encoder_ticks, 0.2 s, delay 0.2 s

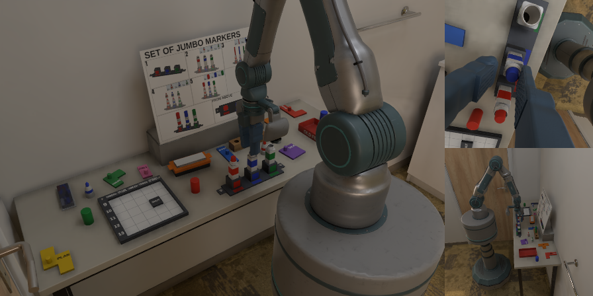R joints 16 30 133 -2 20 -92, 395 -111 117, -4 0 -100, -98 21 4, 27. Torso joints 251. Base. Camera -233 610 784, 60 -56 -57, -70 -72 -2
2235,2385,3556,2021,2274,998,27,251,0,0,2048

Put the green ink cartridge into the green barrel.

2236,2348,3560,2025,2307,993,27,251,0,0,2048
